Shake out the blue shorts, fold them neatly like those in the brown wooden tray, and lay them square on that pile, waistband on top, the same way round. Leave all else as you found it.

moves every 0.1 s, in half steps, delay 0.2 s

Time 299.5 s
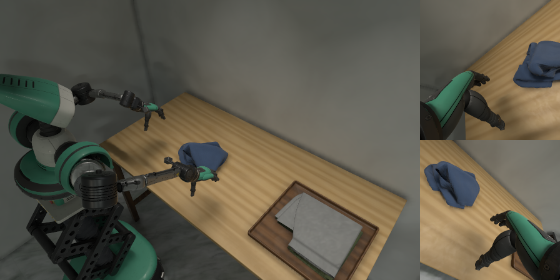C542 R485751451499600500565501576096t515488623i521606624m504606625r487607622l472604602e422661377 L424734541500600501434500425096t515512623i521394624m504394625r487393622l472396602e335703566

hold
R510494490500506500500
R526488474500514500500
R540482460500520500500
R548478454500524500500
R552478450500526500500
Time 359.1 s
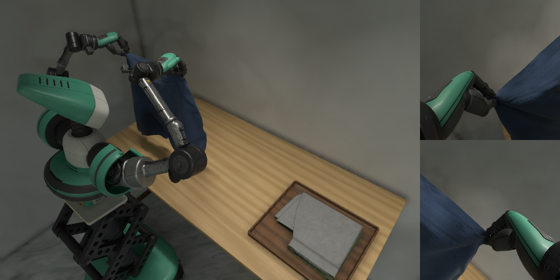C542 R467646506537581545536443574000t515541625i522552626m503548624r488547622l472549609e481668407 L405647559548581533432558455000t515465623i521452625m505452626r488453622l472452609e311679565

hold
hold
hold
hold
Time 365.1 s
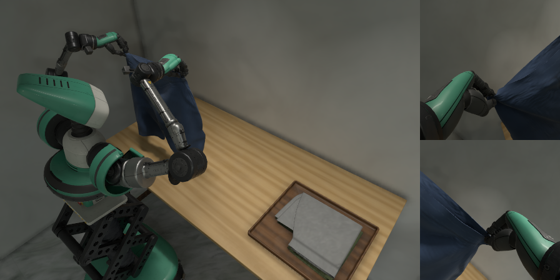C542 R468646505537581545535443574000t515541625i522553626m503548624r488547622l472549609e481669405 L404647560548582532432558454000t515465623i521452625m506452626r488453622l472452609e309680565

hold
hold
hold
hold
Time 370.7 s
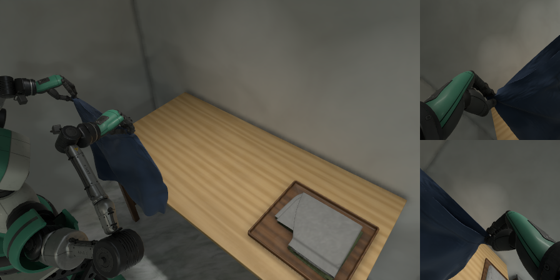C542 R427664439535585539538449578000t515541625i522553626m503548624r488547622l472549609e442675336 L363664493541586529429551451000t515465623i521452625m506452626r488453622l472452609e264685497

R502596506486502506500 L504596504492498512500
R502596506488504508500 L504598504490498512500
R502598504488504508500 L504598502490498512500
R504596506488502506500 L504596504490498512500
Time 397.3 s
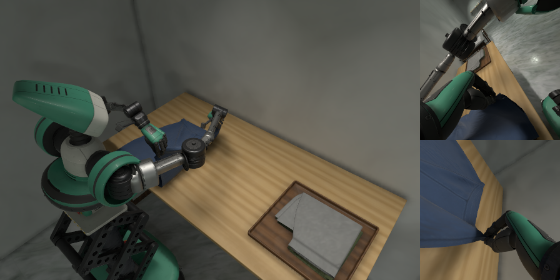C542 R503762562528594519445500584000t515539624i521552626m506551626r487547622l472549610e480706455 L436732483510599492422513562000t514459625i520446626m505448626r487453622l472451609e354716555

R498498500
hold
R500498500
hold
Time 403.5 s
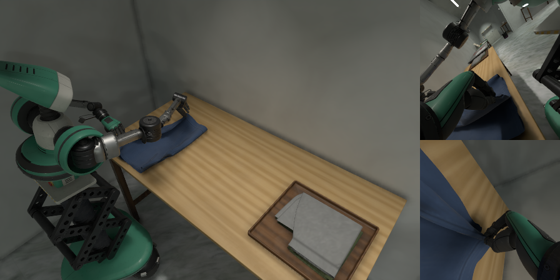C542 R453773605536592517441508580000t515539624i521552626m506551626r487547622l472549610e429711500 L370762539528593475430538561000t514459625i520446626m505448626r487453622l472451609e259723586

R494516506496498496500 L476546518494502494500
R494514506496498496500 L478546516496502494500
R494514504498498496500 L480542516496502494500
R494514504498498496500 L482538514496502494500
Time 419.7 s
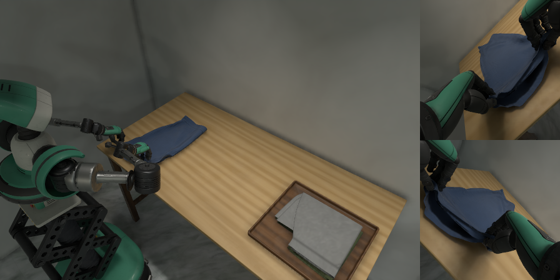C542 R405774519506599512543487589000t516537625i521552626m502549625r488547622l472549609e439705424 L370773549511599508418513444000t515465625i521449626m502450625r488453622l472451609e262735556

R526458526496500500500 L524456530
R528454530 L526454534498500502500
R526458528498500502500m503489494 L524458532
R518472518 L514474522
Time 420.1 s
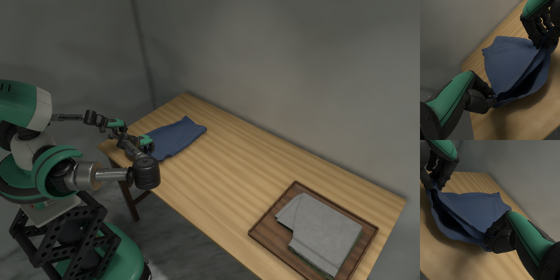C542 R410764525505599510543489589000t516537625i521552626m502549625r488547622l472549609e439699426 L375763555509599506418511443000t515465625i521449626m502450625r488453622l472451609e268733560

hold
hold
hold
L498500500
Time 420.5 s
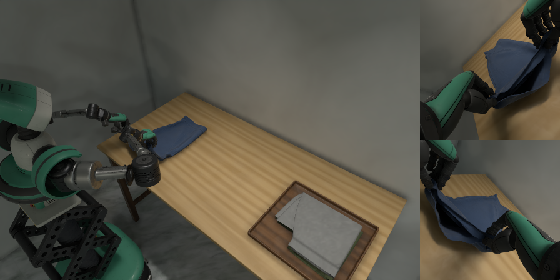C542 R412761527504599510543490590000t517537625i521552626m508550626r488547622l472549609e439697426 L377760558509599506418511443000t515465625i521449626m502450625r488453622l472451609e271732561

hold
hold
R514480516498500500500 L514480518500500502500
R530460534 L528462534e534482514
R540450546498500500500 L538454546498500502500
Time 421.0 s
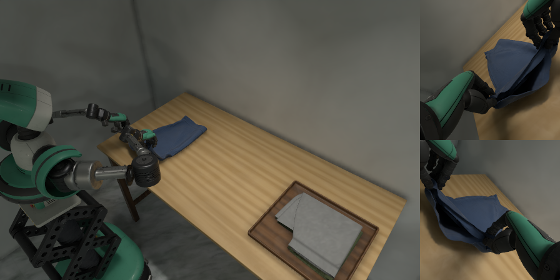C542 R413760528504599509543490590000t518537625i521552626m508550626r488547622l472549609e439697427 L378759559508599506418510443000t515465625i521449626m502450625r488453622l472451609e272732561

R538458546e496474528 L538460548
R538462546498500500500 L538466548498500502500
R538470546498500500500 L538472546500500502500
R538478546498500500500 L538480546500500502500
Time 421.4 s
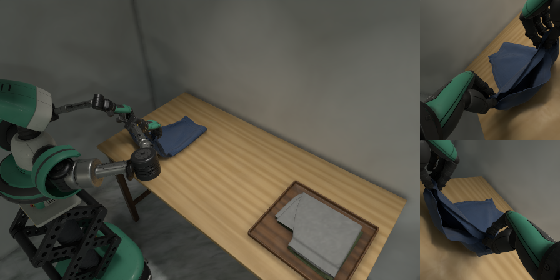C542 R421751537504600508543491590000t518537625i521552626m508550626r488547622l472549609e439692432 L386750568507600504418508443000t515465625i521449626m502450625r488453622l472451609e280728563

R538486544498500500500 L538488546500500502500
R538496544 L538496546
R540504546 L538504546
R540510546500500500500e490500540 L538512548
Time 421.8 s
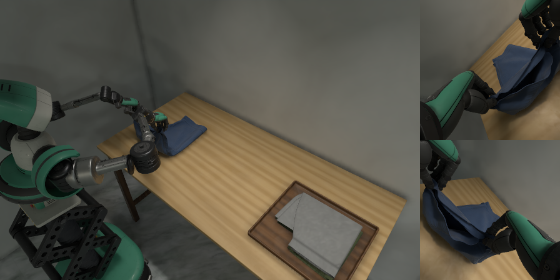C542 R428748546503600506543493590000t517537625i521552626m508550626r488547622l472549609e438691439 L393747577506600504418507443000t515465625i521449626m502450625r488453622l472451609e289726564

R540516546 L538518548
R540518546 L536522548
R540524544 L536526546
R538526542 L536526546
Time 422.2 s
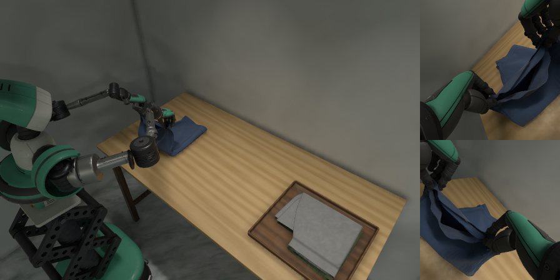C542 R436751556503600506543493590000t517537625i521552626m508550626r488547622l472549609e436692447 L401750586506600504418507443000t515465625i521449626m502450625r488453622l472451609e296726563

R538528542 L534528544
R536534540 L532534544
R536538540502500498500 L532540542502498498500
R534546538504500498500 L530546542504498498500
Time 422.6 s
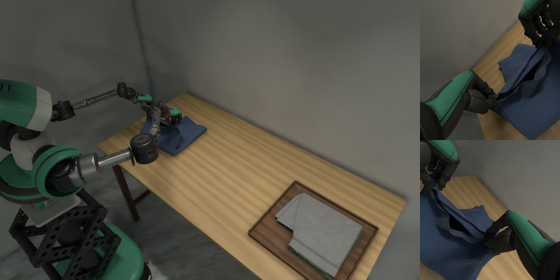C542 R443755564502600506543493590000t518537625i521552626m508550626r488547622l472549609e434695453 L408755594506600504418507443000t515465625i521449626m502450625r488453622l472451609e302725562

R534550536504500496500 L528550540504500496500
R530552530504500496500 L524550534504500496500
R526548526 L520548530
R520542520504502498500 L516542524504498498500
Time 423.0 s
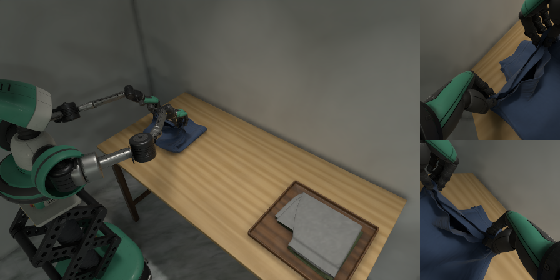C542 R450765572504600508543491590000t518537625i521552626m508550626r488547622l472549609e428703463 L415765602508600504418509443000t515464625i521449626m502450625r488453622l472451609e311726558

R516536516 L514536520
R514532512 L510534516504500498500
R512530510 L508530514
R510526508502500498500 L504528512
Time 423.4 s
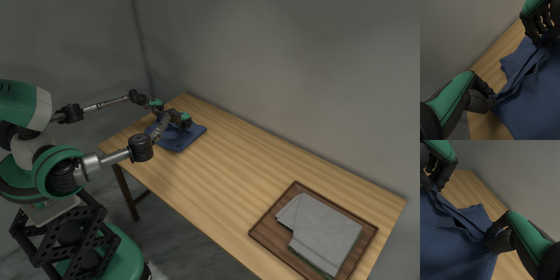C542 R453772576504599510543489589000t517537625i521552626m508550626r488547622l472549609e425707467 L418772606509599505418510443000t515464625i521449626m502450625r488453622l472451609e316726556

R508522504 L502522510
R504514502 L500514504
L498506502502500500500
hold
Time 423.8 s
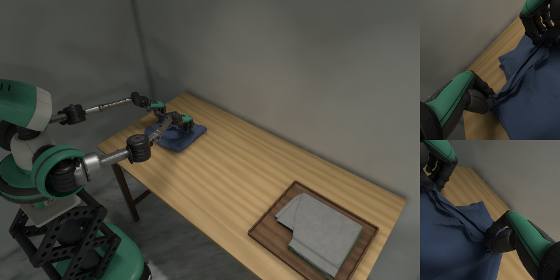C542 R455777577505599511543488589000t518537625i521552626m508550626r488547622l472549609e422711470 L420776608509599506418511443000t515464625i521449626m502450625r488453622l472451609e319726553

hold
hold
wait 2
R500498498502500498500t503538481i497478490e506492496 L498500502502500498500
R502496498504500498500t501526488i498486494m497495496r499507501l498507502e508490494 L498500504504500496500t503473489i499513494m503503497r499493501l498494501
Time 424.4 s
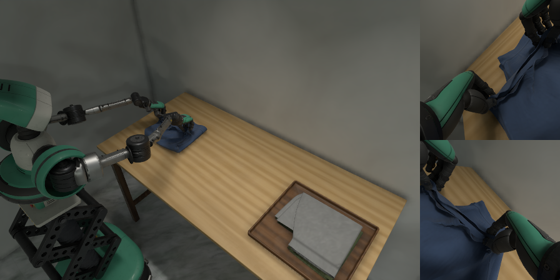C542 R455777577505599511543488589000t518537625i521552626m508550626r488547622l472549609e421712471 L420776608510599507418512444000t515464625i521449626m502450625r488453622l472451609e319726553

R502496500504500498500t498500498i499509500m497513500r499520502l497521503 L498498504504498496500t500500498i501489501m501486501r497478502l497479502
R504494502504500498500t497478500i500525500m498530501r500528501l499529501 L498498504504498496500t499520500i500476501m501471501r499472501l499471501
R504494504508500496500t498471501i501528499m499526500r501526499l502526498 L502496504506500494500t499528500i499475500m501476500r500473499l502473499
R506494506510500494500t499475500i501522498r501515498 L506494506506502490500i499483499m501486499r502485498l503485498
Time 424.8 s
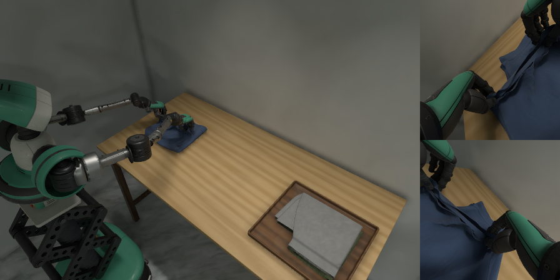C542 R455777578506599513543486589004t517538623i520558627m505557626r486560623l470563612e422710470 L420776608512599509419515443005t516462623i521443627m503442626r486439623l469437611e318727554

R508494512512500494500t500490500i500508499m499507499r500508499l502507498 L510492512508500490500t500510500i500490498m501492499r501492499l502493498
R512492516512500494500t500498500 L512492516508500490500t500502500l501498499
R514492518512498494500t500501500r500502500 L514492518508500488500
R514492516512498494500 L514492518508500488500
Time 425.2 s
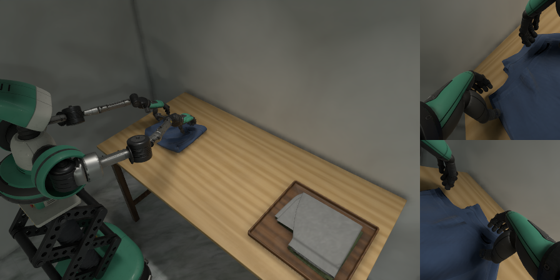C542 R458775580510597521543477587056t515511625i521582625m504581626r487581622l472584609e422711469 L422775611519597514420523444055t515489624i521419625m504419625r487418622l472416609e317728554

R514492516512500494500 L514492516508500490500
R514492516512502496500 L514492516508500490500
R516492516512500496500 L514492518506500490500
R516492516510500494500 L512492518506500490500
